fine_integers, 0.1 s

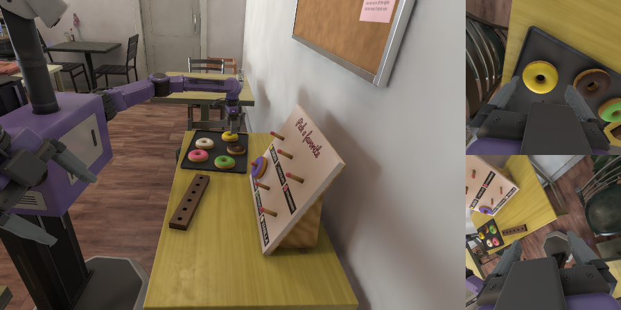R 340 -394 372, 36 31 -88, -20 -89 -40, 94. L 552 584 77, 3 0 -100, 24 -97 1, 94. Camera 594 -702 658, -2 87 -50, 100 5 5
33976,-39382,37175,-27000,3834,-4565,9400,55235,58446,7705,31130,3828,391,9400

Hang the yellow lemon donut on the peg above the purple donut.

33948,-39393,37184,-26998,3852,-4565,9400,55065,59123,5489,31164,3992,85,9400
